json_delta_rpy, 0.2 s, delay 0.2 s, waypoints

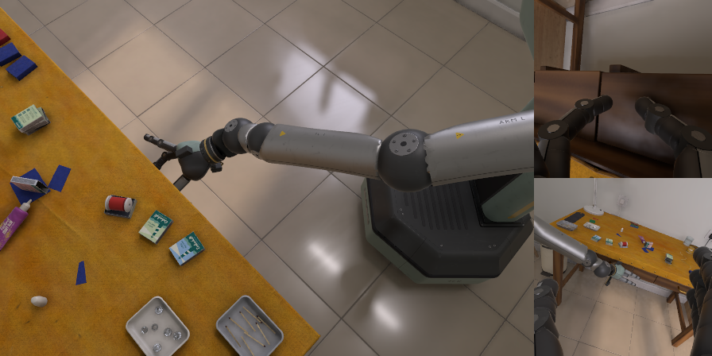R 468 -222 423, 60 78 -18, 77 -51 37, 126, tips 0 -75 145, 23 74 147, 0 74 147, -23 74 147. L 876 139 28, 87 23 -44, -26 97 -1, 21, tips 0 21 146, 23 -102 129, 0 -18 147, -23 -103 129. Camera 600 525 841, 2 -43 -90, -100 -1 -2

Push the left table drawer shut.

{"right": {"position": {"x": 0.5, "y": 0.5, "z": 0.2}, "rotation": {"roll": -0.1, "pitch": 0.0, "yaw": 0.0}}, "left": {"position": {"x": -14.9, "y": -10.1, "z": 0.0}, "rotation": {"roll": 0.0, "pitch": 0.0, "yaw": -0.1}, "grip": 0.34, "thumb": {"thumb_x": 0.0, "thumb_y": 12.4, "thumb_z": -0.9}, "index": {"index_x": 0.0, "index_y": 0.8, "index_z": 0.5}, "middle": {"middle_x": 0.0, "middle_y": -12.0, "middle_z": -1.0}, "ring": {"ring_x": 0.0, "ring_y": -0.1, "ring_z": -0.7}}}
